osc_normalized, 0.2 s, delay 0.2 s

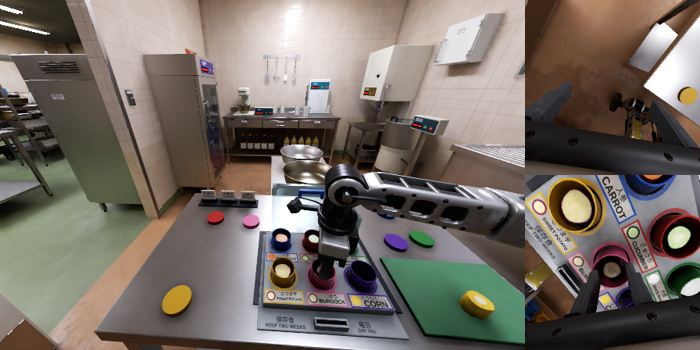R 385 -163 71, 1 0 -100, 93 -37 0, 36. L 307 428 219, 14 4 -99, 26 -96 -1, 110. Base. Camera 131 -6 430, 89 -6 -45, -7 -100 0

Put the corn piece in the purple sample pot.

[-0.031, -0.103, 0.068, 0.000, 0.000, 0.000, 0.35, 0.000, 0.000, 0.000, 0.000, 0.000, 0.000, -1.00, 0.000, 0.000, 0.000]
